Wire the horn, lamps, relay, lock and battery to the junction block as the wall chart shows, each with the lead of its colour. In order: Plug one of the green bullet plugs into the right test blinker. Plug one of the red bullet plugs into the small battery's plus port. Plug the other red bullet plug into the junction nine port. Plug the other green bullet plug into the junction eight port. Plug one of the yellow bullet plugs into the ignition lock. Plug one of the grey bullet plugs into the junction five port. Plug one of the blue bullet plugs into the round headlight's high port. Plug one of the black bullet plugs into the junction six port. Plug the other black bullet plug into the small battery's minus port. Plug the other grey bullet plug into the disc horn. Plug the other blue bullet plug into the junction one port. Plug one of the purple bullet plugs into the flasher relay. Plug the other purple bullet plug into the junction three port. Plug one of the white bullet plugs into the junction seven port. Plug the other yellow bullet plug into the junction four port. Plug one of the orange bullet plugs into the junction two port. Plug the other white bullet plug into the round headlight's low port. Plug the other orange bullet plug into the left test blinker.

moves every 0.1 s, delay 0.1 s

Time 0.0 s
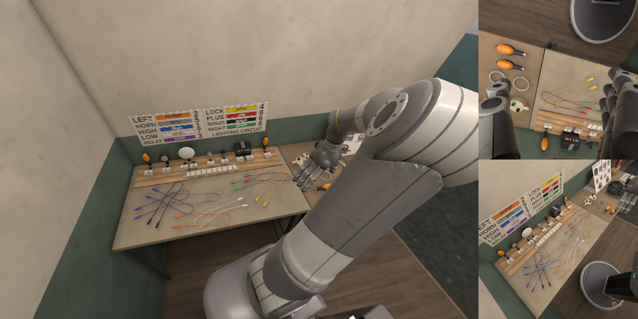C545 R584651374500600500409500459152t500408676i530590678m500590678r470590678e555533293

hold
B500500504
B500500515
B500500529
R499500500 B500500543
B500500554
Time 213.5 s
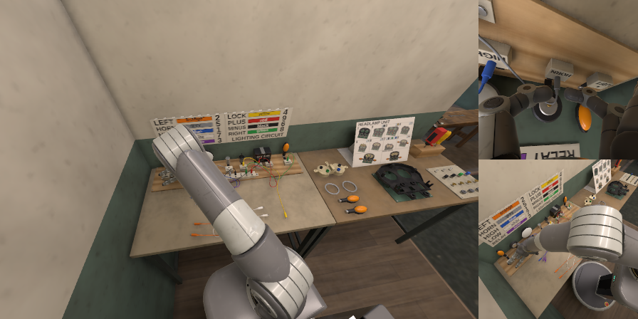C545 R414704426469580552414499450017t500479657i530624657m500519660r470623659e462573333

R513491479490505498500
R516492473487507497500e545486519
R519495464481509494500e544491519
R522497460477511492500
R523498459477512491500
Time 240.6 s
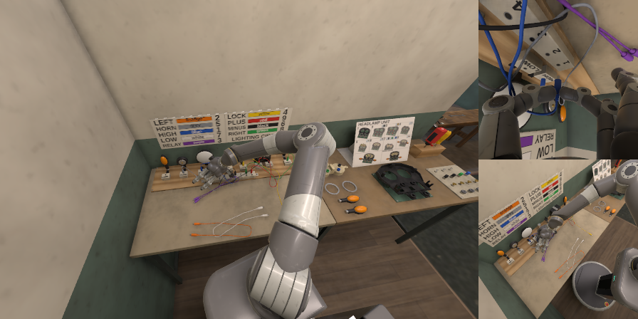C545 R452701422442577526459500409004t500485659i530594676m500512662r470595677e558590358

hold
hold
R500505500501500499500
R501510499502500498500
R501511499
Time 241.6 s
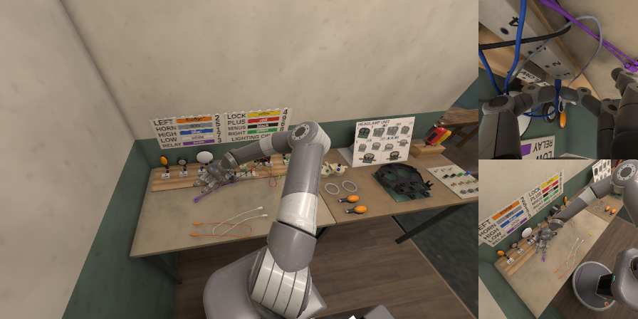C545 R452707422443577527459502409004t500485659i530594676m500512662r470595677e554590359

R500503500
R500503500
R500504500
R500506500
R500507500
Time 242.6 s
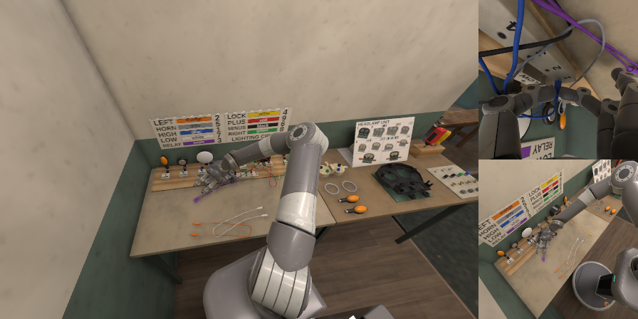C545 R452709422442577528459503409004t500484659i530594676m500511660r470595677e553591360

R501508499
hold
R500503499
R500499500
R499498500500500500500
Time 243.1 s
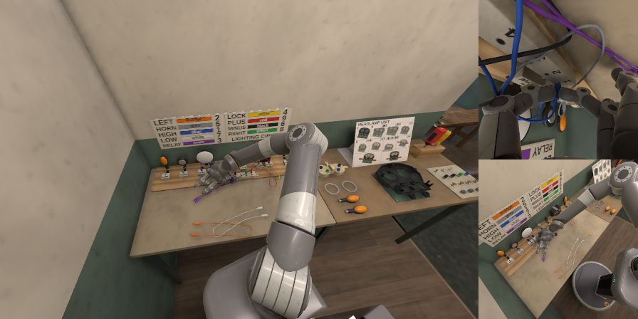C545 R452710422443577528459503409004t500484660i530594676m500511660r470595677e553591360

hold
R500498500
R500498500
R500500500
hold
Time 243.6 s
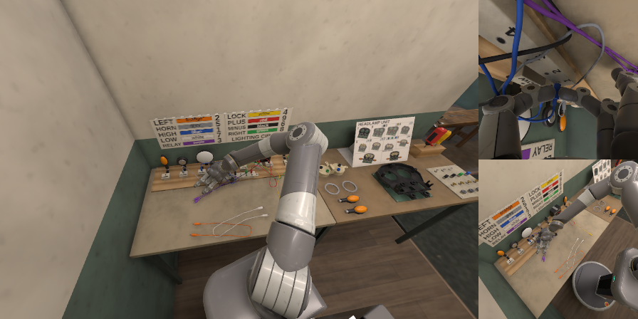C545 R452710422443577528459503409003t500484660i530594676m500510660r470595677e553591360

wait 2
Rt500519487
Rt500516489i500504499m500478486r500504498
Rt500508493i500516492m500490493r500516491
Rt500499497i500527484m500504499r500517491
Rt500496498i500521487m500508500r500521487
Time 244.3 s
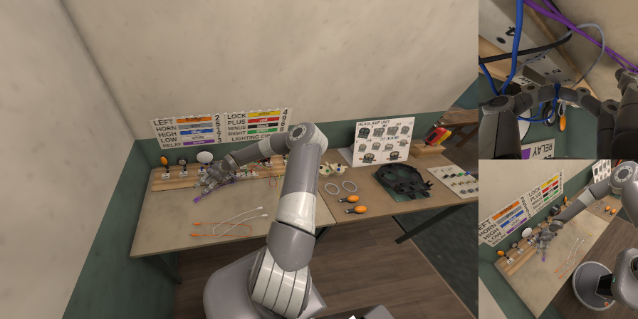C545 R452710422443577528459503409004t500483660i530603672m500510660r470603672e553591360

Rt500495498i500515488m500509501r500516489
Ri500507494r500511491
Ri500505496m500503501r500506494
Rr500505496
R500498500498500496500m500499500
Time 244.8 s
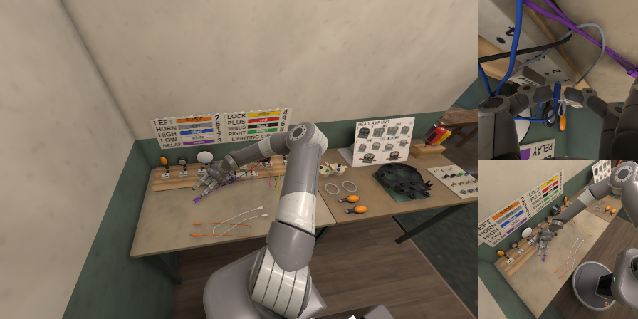C545 R452710422443577528459503409017t500479657i530623659m500519660r470620661e553591360

R499495500495500489500r500503497
R498494500493500485500r500504496
R498494501492500483500t500501501
R499495501491500483500
R498495501491501483500
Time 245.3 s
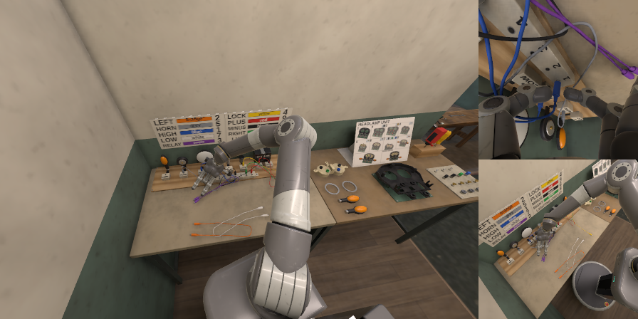C545 R452708422462591518460502408016t500479658i530623658m500518660r470621660e543586361

R498495501492501483500
R497494501493500483500
R498496500494500488500
R499498500497500494500
hold
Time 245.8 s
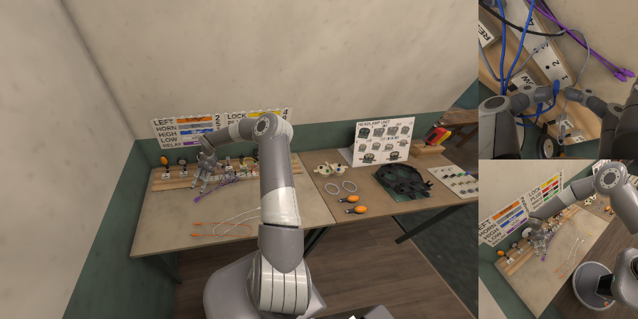C545 R452706422487599506460500408016t500479658i530623658m500518660r470621660e525584363

hold
hold
R500500501
R500500502t500504500m500495500r500504497
Rt500505500
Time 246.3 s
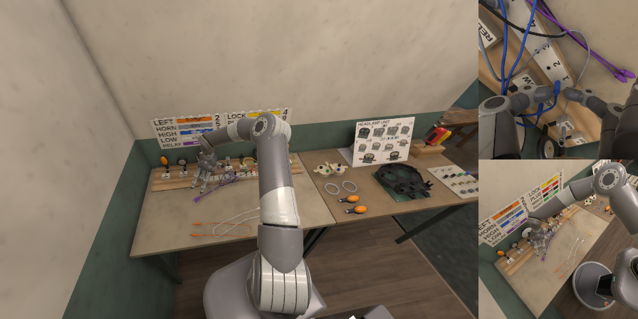C545 R452706422488599506460500408015t500480658i530623658m500518660r470621660e523584363

Rm500495500
Rt500504500m500495500
Rt500504500m500495500
Rt500504500m500495500
Rt500504500m500494500
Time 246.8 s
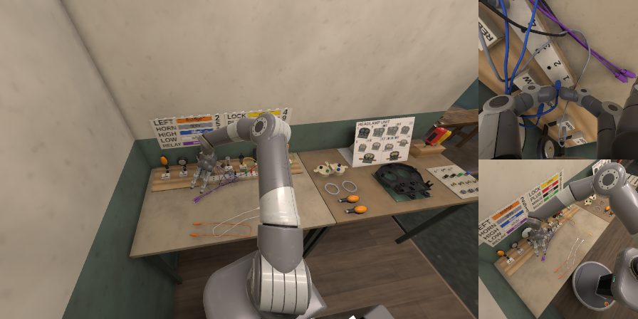C545 R452706422488599506460500408001t500486658i530623658m500510660r470625657e523584363

Rt500502499m500499499
Rt500506496i500499500m500490494r500497502
Rt500512492i500496503m500481487r500493506
Rt500516489i500493506m500474482r500493506
R500501499i500493505r500492506
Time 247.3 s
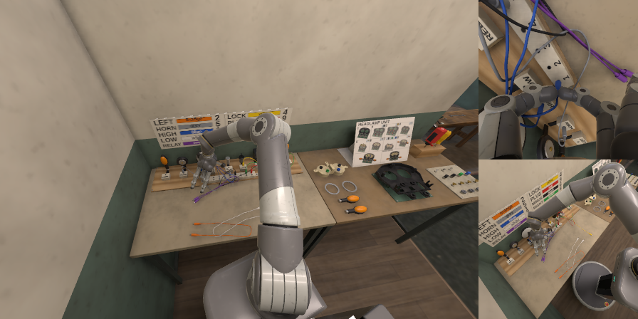C545 R452706422488599506460500408000t500487659i530617663m500510661r470621660e523584363

R500503499i500495504r500492506
R500506498i500495503m500474481r500492506
R501508497i500493504r500492505
R501510497t500516489i500495503r500492505
R501512498i500493504r500492505
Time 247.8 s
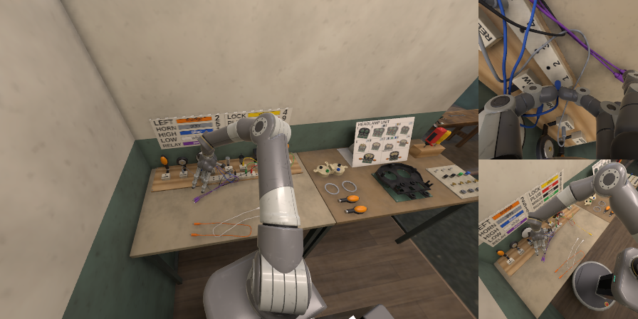C545 R452706422487599506460501408000t500487658i530607670m500510661r470608669e523584363

R501514498i500493504r500492505
R501512498r500492504
R501513498i500495502r500495502
R501514498
Ri500497501r500497501
R501512498i500496502
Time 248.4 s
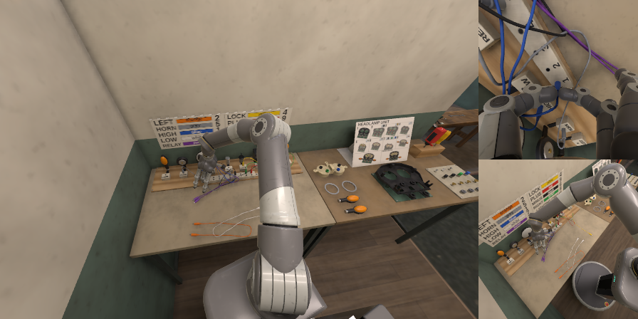C545 R452708422487599507460501408000t500486658i530598675m500510660r470597675e523585364

R500508499
R500503500
R500502500
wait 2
R500500500500500500500
hold
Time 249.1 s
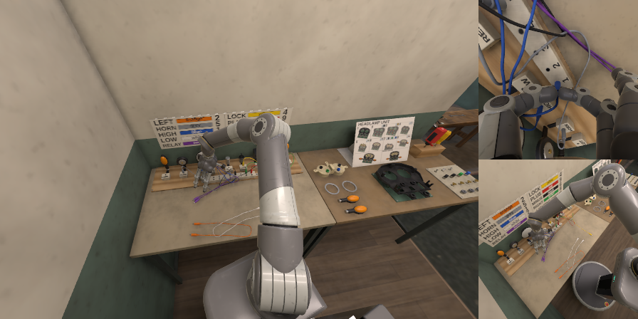C545 R452707422488599506460500408000t500487658i530595677m500510661r470595676e523585363

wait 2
Rt500515490i500502499m500475483r500501500
Rt500508494i500512494m500486490r500511495
Rt500498498i500523486m500501497r500517491
Rt500493499m500509499r500520488
Rt500492500i500516489m500510500r500516489
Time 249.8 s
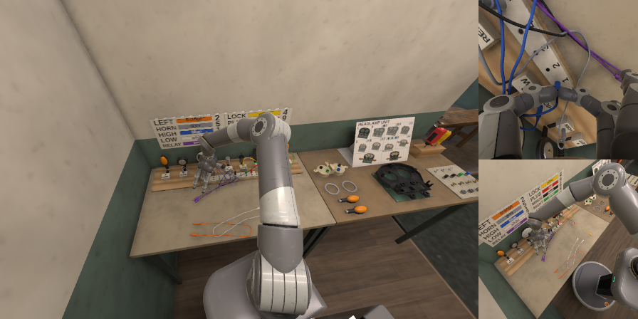C545 R452707422488599506460500408001t500486658i530610668m500510659r470608670e523585363

Ri500512491m500509501r500511491
Rm500503501r500507494
Rt500497500r500505496
R501499500
R504498498r500504496
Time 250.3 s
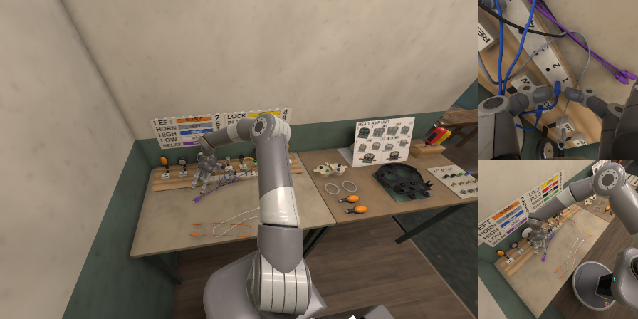C545 R452707422488599506460500408017t500479658i530624658m500519660r470622660e523585363

R507494494500498500500
R511485488502492500500t500500501
R511478481504484500500t500501501
R506477471506475500500
R500481465508469500500t500501500
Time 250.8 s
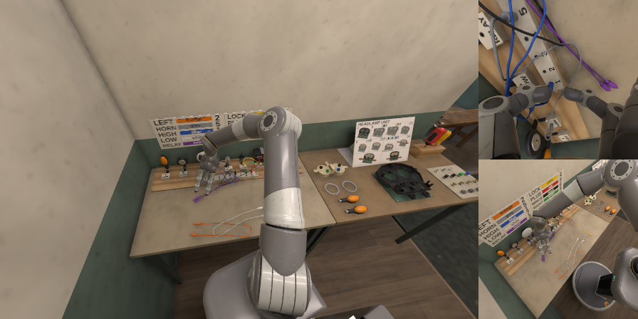C545 R457700415486599508477505403017t500478658i530624658m500519660r470624657e528577359

R494485465509466499500
R491488467510464499500
R489491470511464498500e506485488
R488493472511464497500
R487495475512464497500
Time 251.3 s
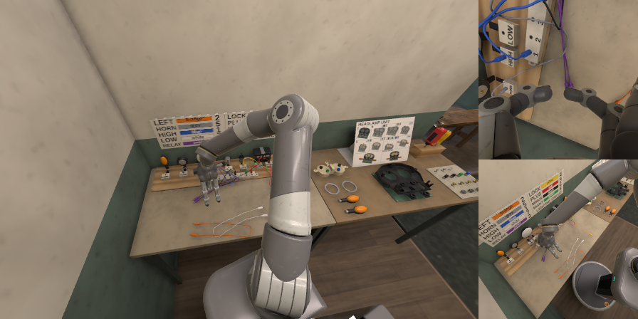C545 R452692397480597517544524414017t500479658i530624658m500519660r470624657e534564350

R487497478512464496500
R487499480513464495500
R486501484514464495500
R485504487514464494500e487496497
R485507490514465493500e485499500
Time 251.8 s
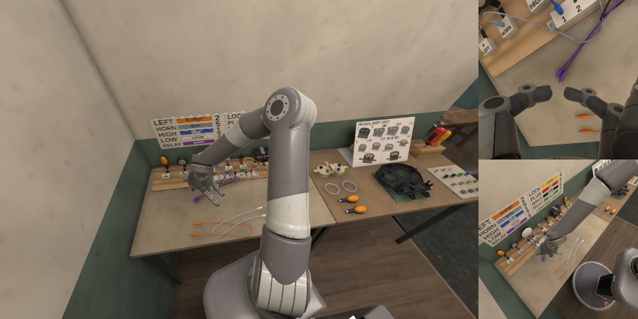C545 R445692386474593526590533472017t500479658i530624658m500519660r470624657e529557345

R485510494515465493500e480500501
R483513497516466492500e470498499
R483516500516467492500e461498496
R483518502516468491500e463503499
R484522505517469491500e468512506
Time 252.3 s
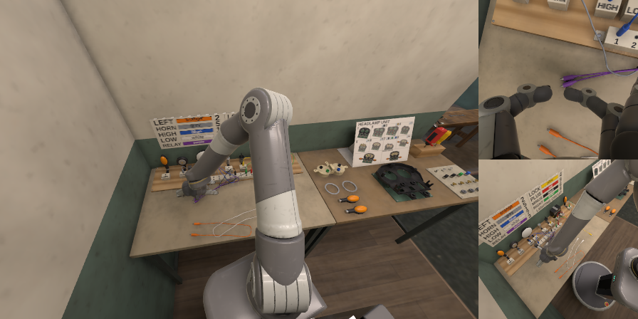C545 R435699384468589533588516544017t500479658i530624658m500519660r470624657e515557345

R484525508517470491500e468517508
R485526508515474491500e472519509
R489523507512480493500e480520510
R494518505509487496500e489517510
R497512503505493498500e495512507
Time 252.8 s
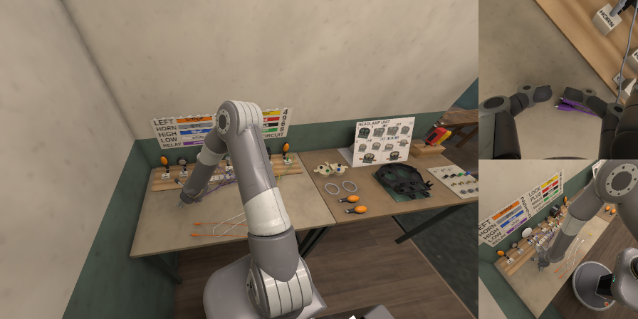C545 R428712387463584539555486582017t500479658i530624658m500519660r470624657e499565349

R499506501502497499500e498506504
Re500502501
hold
hold
R501505500500501500500t500505500m500494500
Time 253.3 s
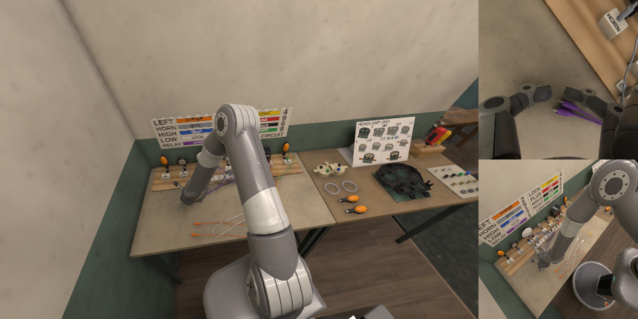C545 R427714388463584540551483584017t500479658i530624658m500519660r470624657e497568351

R501510499501502500500
R501513498t500505500
R502512497t500500499m500499499
R502510498t500503498i500499500m500494497r500497503
R503506499t500502500i500501499m500499500r500501500
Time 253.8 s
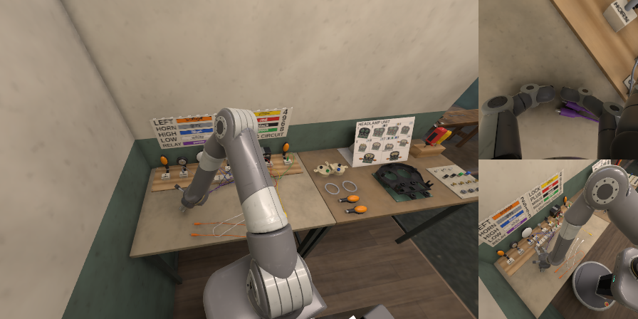C545 R428720387463583541553482583007t500483658i530623658m500513660r470624657e496573353

R513503495t500502499i500501499m500495498r500498501
R524500491t500501500i500504496m500502501r500501499e530503510
R528500491t500500501i500504496r500501499e544509515
R523500494t500496501i500505496m500508502r500503497e540510513
R511498498t500494500i500503497m500510501r500504496e521502505
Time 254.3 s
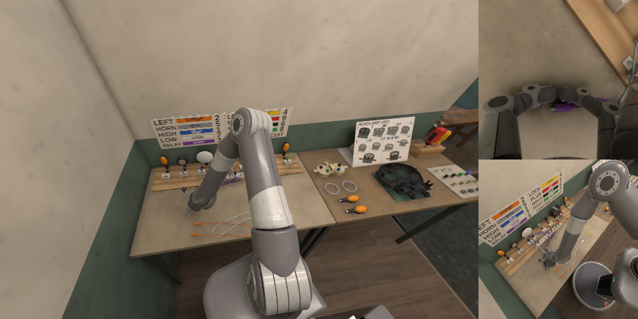C545 R437721384464583542553482583003t500485658i530621660m500511659r470622660e507576357

R500494501t500494500i500504496m500507500e503493497
R495486505i500501499m500503500r500505496e491483489
R493480507e486475483
R492478508e485475481
R492482507r500501499e488480484
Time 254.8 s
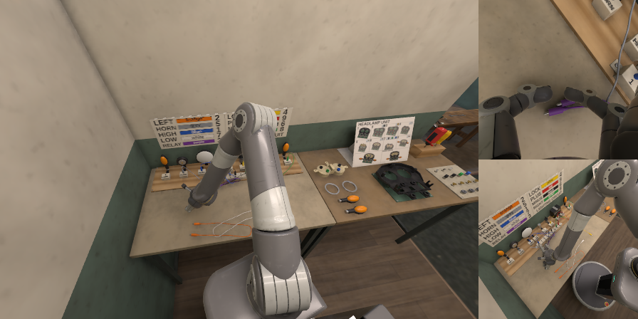C545 R437714385463583542553482583017t500479657i530625657m500519660r470625657e509570355

R495490504e494490492
R499497502e498497498
Rt500501500e500499500
hold
R500499500499501500500
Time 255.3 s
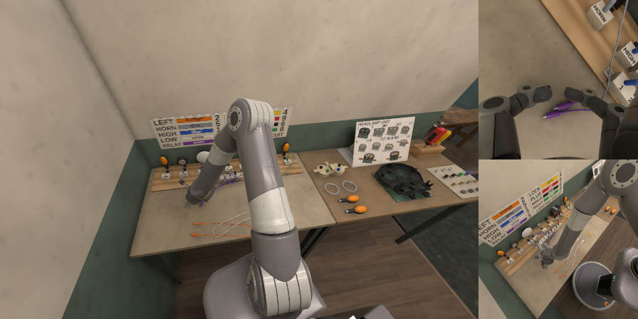C545 R435710387463583541553482583017t500479657i530625657m500519660r470625657e506565350

R501493499497503501500
R502488499494507501500
R504491497490513500500e478480478
R504497496487518500500e462480471
R504499496486519499500
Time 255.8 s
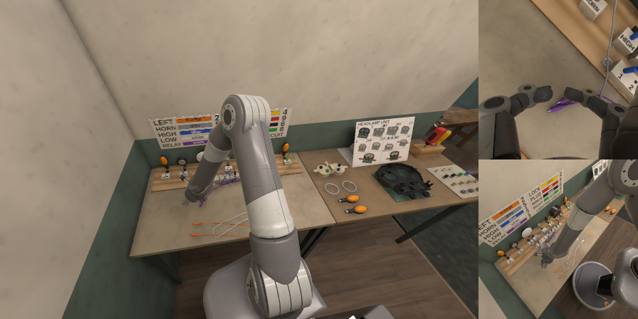C545 R436707386468588536565492575016t500480657i530625657m500519660r470625657e502560345

R504499497489516499500
R503499499492513499500
R504502498493511498500
R501502498494510499500
R502501498494511499500e464503474
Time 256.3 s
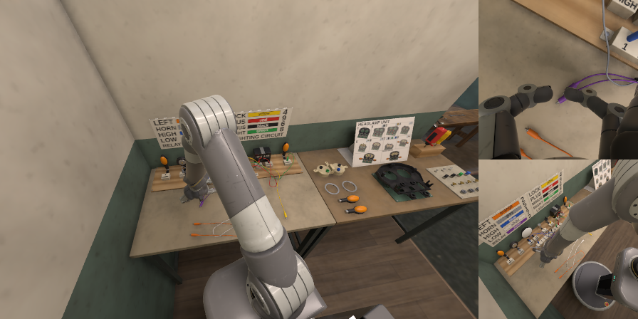C545 R439707384478594527583504555016t500480657i530625657m500519660r470625657e482554330

R504501498494512498500e466506476
R504502497493514497500e466509476
R504504496491517496500e465513477
R504503497491518496500e468515479
R506504497491521495500e464521477
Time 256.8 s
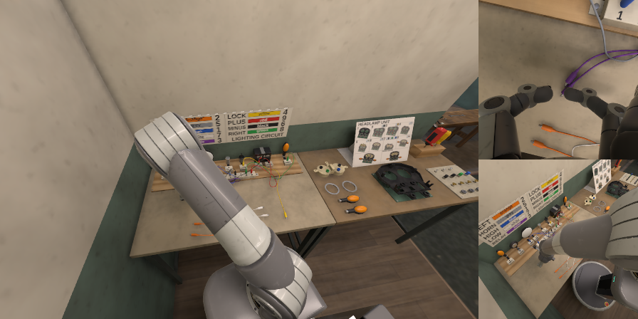C545 R441708383488598517596507528016t500480657i530625657m500519660r470625657e464558318

R507504496490526494500e457530473
R505505495490529493500e459536475
R505507495491528492500e470534487
R506508497492524492500
R505509499495517494500
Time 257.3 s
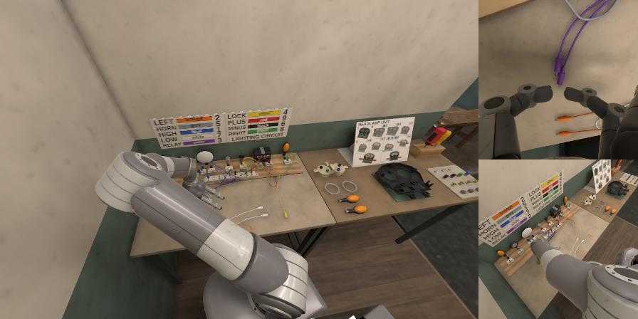C545 R444711380505600501597496478016t500480657i530625657m500519660r470625657e445573307

R503510499497510496500
hold
hold
R500500500500500500500
hold
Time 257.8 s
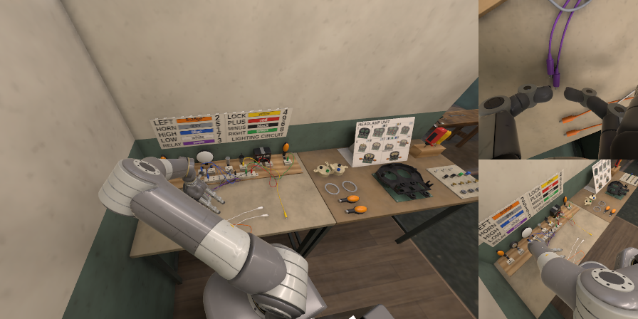C545 R445714379509599497593490466016t500480657i530625657m500519660r470625657e442579308

hold
R500505500
R501511500
R501514500
R500514500
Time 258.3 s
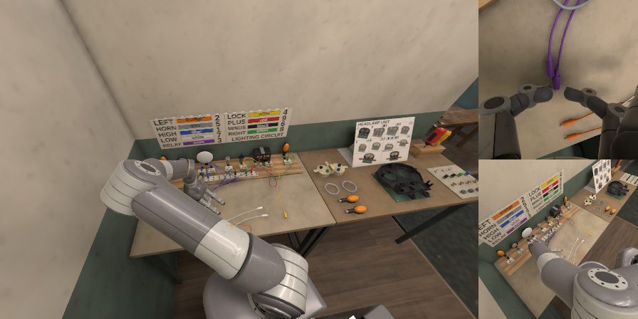C545 R445717379510599496593490466016t500480657i530625657m500519660r470625657e441581309

R500511500
R500508500
R500506500
R500504500t500504500m500496500
R501503500m500495500
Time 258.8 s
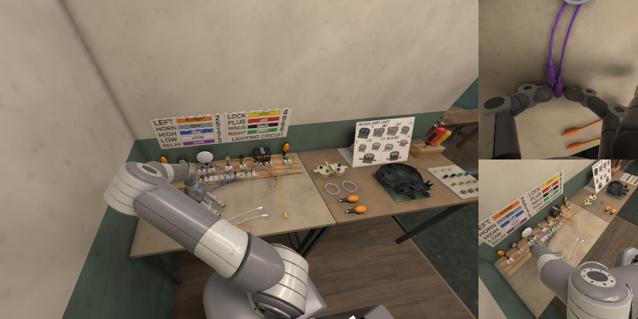C545 R445722379509599497593490466016t500480657i530625657m500519660r470625657e440585311

Rt500503501m500495500
Rt500502501m500495500
Rt500497502m500499500
Rt500499500i500498501m500497498r500498502
Rt500501499i500494505m500495496r500494505
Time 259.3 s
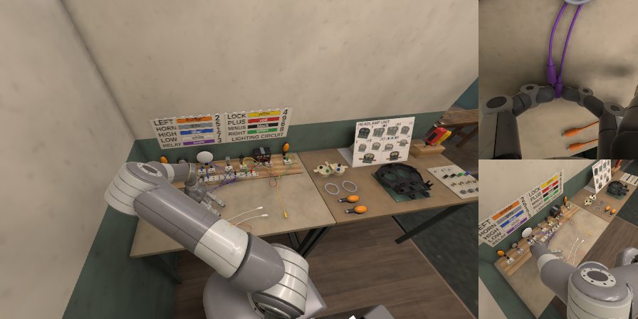C545 R445722380509600497593490466008t500483657i530624657m500514661r470625657e440585311

Ri500493506m500494496r500493506
Rt500503500i500492506m500494498r500493506
R501499499t500502500i500492506m500495498r500492506
R501496499i500492506r500492506
R501494500t500504499i500492505m500495498r500492506
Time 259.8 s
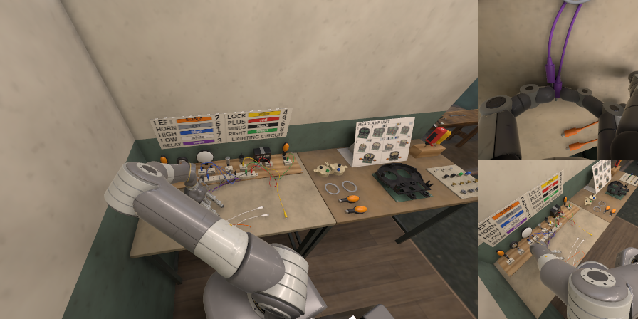C545 R445722379509600497593490466006t500483656i530614665m500512659r470615665e440585310

R500493500i500492505r500492505
R500496500i500492505r500493505
Ri500492505m500494498r500496502
Ri500492504r500497502
Rt500504499i500494503m500494497r500501499
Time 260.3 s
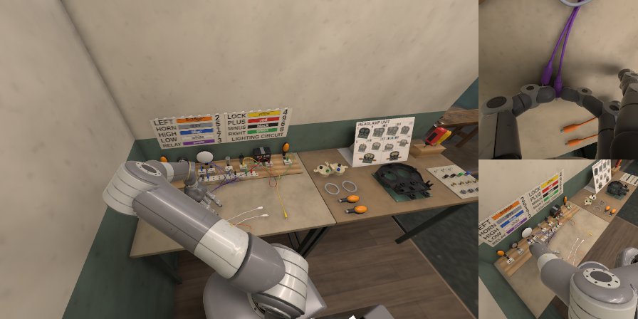C545 R445720379510599497593490466005t500484657i530602673m500512660r470606672e441583310

Ri500495502
R501498500i500496502m500494497
R501495499500499500500
R504494495500496500500
R511496488500492500500
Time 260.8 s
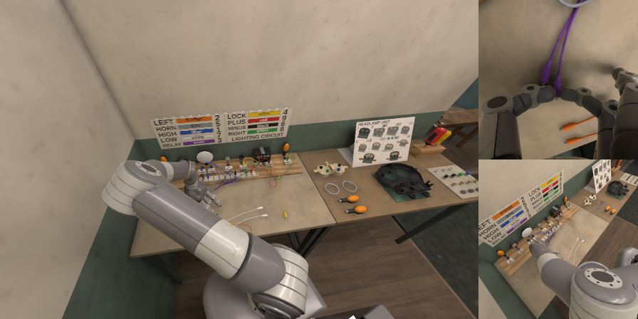C545 R446719379510599497594490467004t500484657i530595676m500512660r470603674e441583309

R515500484500490500500
R515504484500491499500
R512505487500494499500
R509505490
R505504495
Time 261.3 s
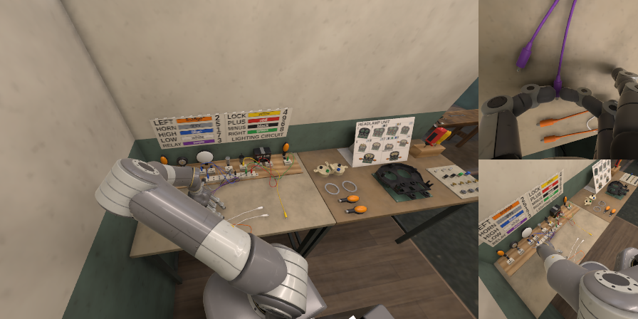C545 R453720371511599498598489481004t500484657i530595676m500512660r470603673e442578306

R502504498
R501504500t500503499m500497499r500503498
Rt500501500m500499500r500501500
R500501500500500501500t500499500m500501500
Rt500497500m500503500
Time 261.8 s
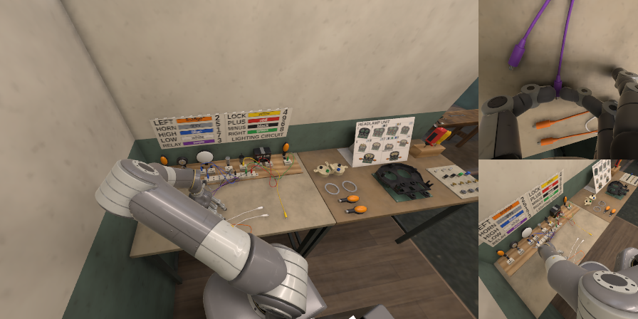C545 R454721370511599498598489481005t500484658i530595676m500512660r470603674e442578306

Rt500495500m500504500
Rt500495500m500504500
Rt500498500i500503498m500504500r500501500
Rt500499500i500504498
Ri500504498r500502499
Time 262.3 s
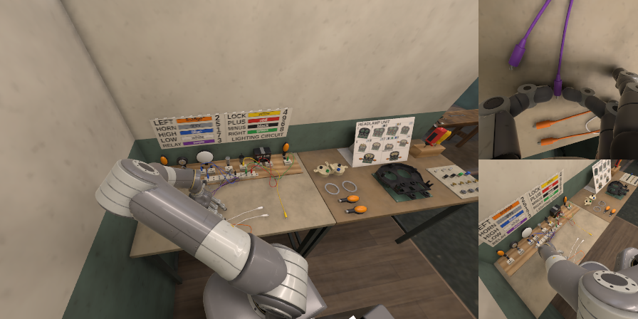C545 R454721370511599498598489481014t500479658i530597675m500517660r470605672e442578307

Ri500503499
R500498500
R500492500
R500485500i500507496r500507495
R500478500i500515491r500512491
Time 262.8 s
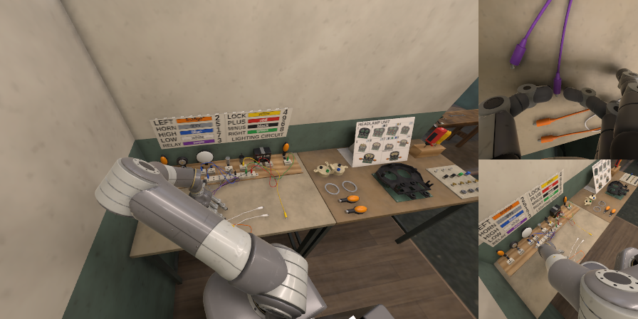C545 R454719370510599498598490481016t500479658i530601674m500518660r470606672e442577306

R500477500i500516489r500510493
R501487499i500515489r500515488
Ri500510492
Ri500508494
hold
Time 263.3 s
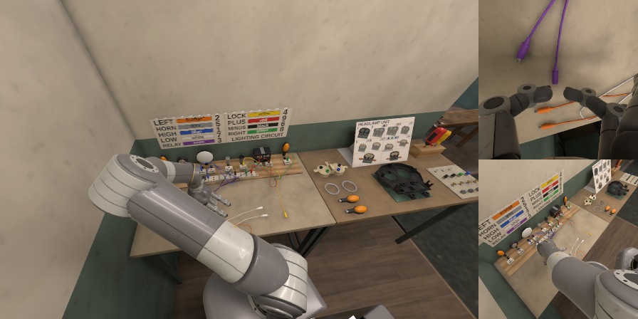C545 R454712370510599498598490481016t500479658i530621660m500518660r470619662e444572303

R500498500500502500500i500502498r500505496
R500493501498507500500
R500489502496515501500r500504496
R501490505494526501500
R502493506491533501500
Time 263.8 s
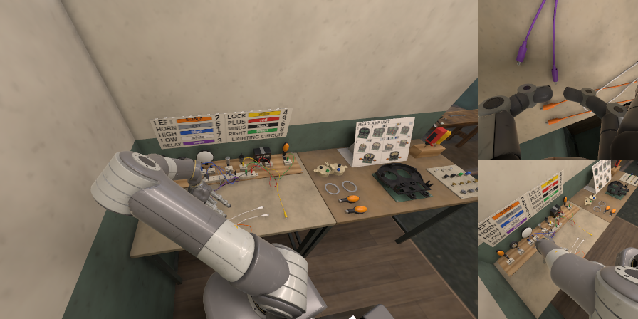C545 R454709371508599493593490464016t500479658i530624657m500518660r470624658e445571304

R502497507489537500500
R502500507489538498500
R502501507488537495500
R502501506487537494500
R502501506486536493500
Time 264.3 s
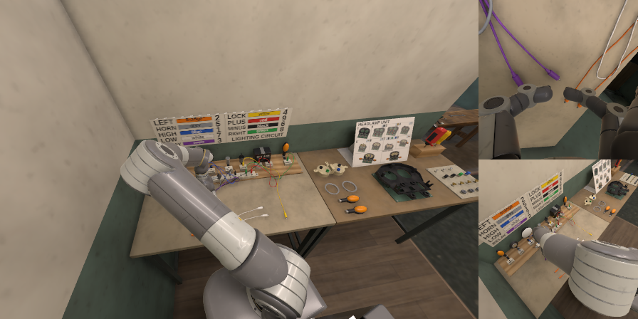C545 R454707374500595470546473415016t500479658i530624657m500518660r470625657e449576319

R502501507486536491500
R502502507485535489500
R502502506484534488500
R502502506484533486500
R502502506484532485500
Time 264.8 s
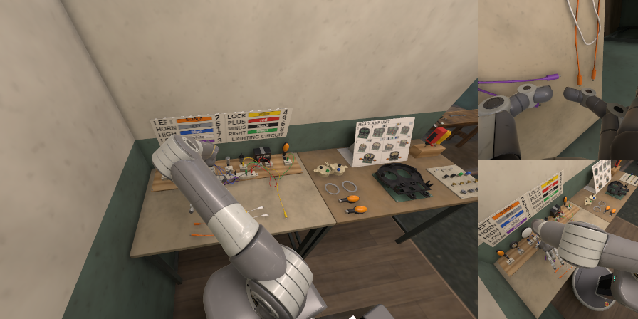C545 R455708377491585448477447419016t500479658i530624657m500518660r470625657e457585335

R502502506483530483500
R502502506482528482500
R502502506483527482500
R502502505483525481500
R501503504483523480500
